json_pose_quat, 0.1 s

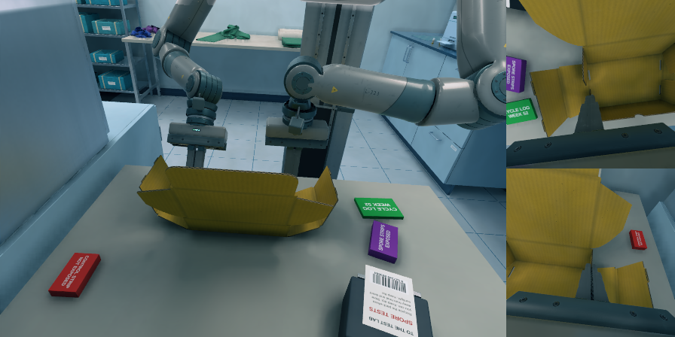R 517 -223 77, 62 13 -77, 22 -98 1, 2. L 401 -22 84, 0 0 -100, 25 -97 0, 0. Base. Camera 954 46 488, -80 -23 -55, -30 95 4
{"right": {"position": [0.517, -0.223, 0.077], "rotation": [0.030, -0.935, -0.105, -0.337], "gripper": 0.002}, "left": {"position": [0.401, -0.022, 0.084], "rotation": [0.001, 0.992, 0.127, 0.001], "gripper": 0.000}, "base": [0.000, 0.000, 0.000]}

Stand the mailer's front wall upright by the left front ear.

{"right": {"position": [0.500, -0.228, 0.068], "rotation": [0.046, -0.893, -0.102, -0.436], "gripper": 0.000}, "left": {"position": [0.400, -0.021, 0.079], "rotation": [0.000, 0.992, 0.127, 0.000]}}
